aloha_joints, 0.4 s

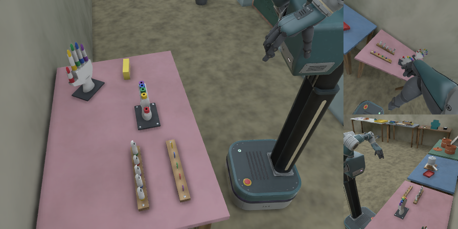R joints 146 -11 -74 101 111 -98 116, 217 226 403, 0 0 -100, 100 0 0, 91, tips 15 -12 123, 19 105 124, 4 82 122, -13 88 122, -28 96 106. Torso joints 674. Base. Camera 544 834 856, 0 -67 -74, -100 3 -4
[2.547, -0.194, -1.287, 1.762, 1.934, -1.710, 2.028, 0.95, 0.015, -0.012, 0.123, 0.019, 0.105, 0.124, 0.004, 0.082, 0.122, -0.013, 0.088, 0.122, -0.028, 0.096, 0.106, 0.674, 0.000, 0.000, 0.000]

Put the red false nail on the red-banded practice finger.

[2.547, -0.194, -1.288, 1.762, 1.934, -1.710, 2.028, 0.75, 0.015, -0.012, 0.123, 0.016, 0.106, 0.124, 0.006, 0.043, 0.079, -0.010, 0.039, 0.070, -0.022, 0.038, 0.062, 0.674, 0.000, 0.000, 0.000]
